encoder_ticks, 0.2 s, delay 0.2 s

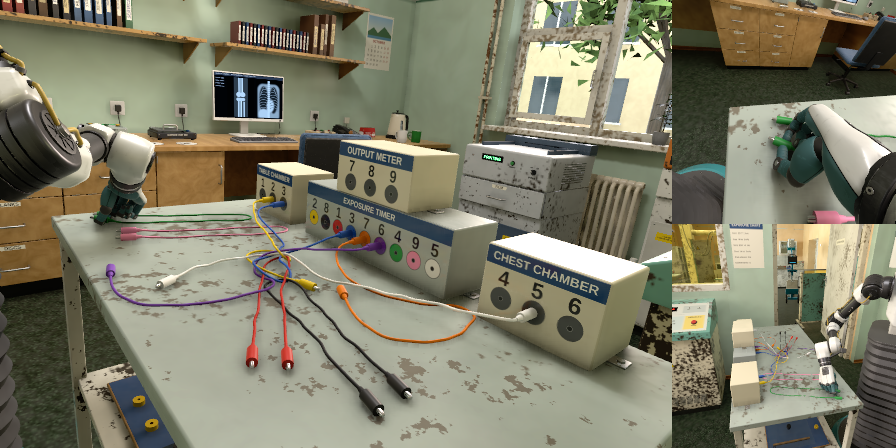R joints -28 36 124 51 -50 9, 306 -230 798, -8 43 -90, 98 19 0, 0, tips 19 35 106, 18 57 107, 7 43 68, -10 40 61, -21 40 55. Torso joints 373. Base. Camera -608 -790 1109, 96 6 -27, 9 -99 8
1733,2456,3460,2627,1484,2155,0,19,35,106,18,57,107,7,43,68,-10,40,61,-21,40,55,373,0,0,2048

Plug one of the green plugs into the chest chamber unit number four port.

1733,2459,3464,2626,1484,2160,0,20,54,94,22,38,95,7,43,64,-10,41,57,-21,40,53,373,0,0,2048
